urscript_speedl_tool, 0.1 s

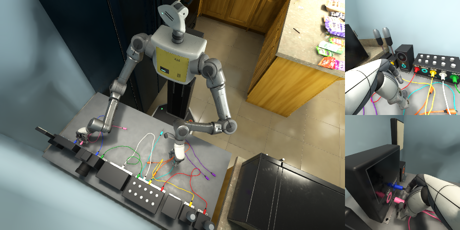R -604 1183 399, -18 86 -48, -90 5 43, 0, tips 18 40 122, 19 62 123, 7 49 67, -11 47 59. L 34 1065 249, -36 93 -12, -33 0 94, 10, tips 17 -32 122, 18 -70 123, 7 -47 80, -11 -43 71. Base. Camera 1229, 3 88 47, 100 -4 0

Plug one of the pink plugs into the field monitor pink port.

speedl(in_tool([0.000, 0.000, 0.000, 0.00, 0.00, 0.00]), a=5) # right
rq_move(255) # right
set_thumb([0.000, 0.000, 0.000]) # right
set_index([0.000, 0.000, 0.000]) # right
set_middle([0.000, 0.000, 0.000]) # right
set_ring([0.000, 0.000, 0.000]) # right
speedl(in_tool([0.000, 0.000, 0.000, 0.00, 0.00, 0.00]), a=5) # left
rq_move(231) # left
set_thumb([0.000, 0.000, 0.000]) # left
set_index([0.000, 0.000, 0.000]) # left
set_middle([0.000, 0.000, 0.000]) # left
set_ring([0.000, 0.000, 0.000]) # left
set_base([0.000, 0.000, 0.00])
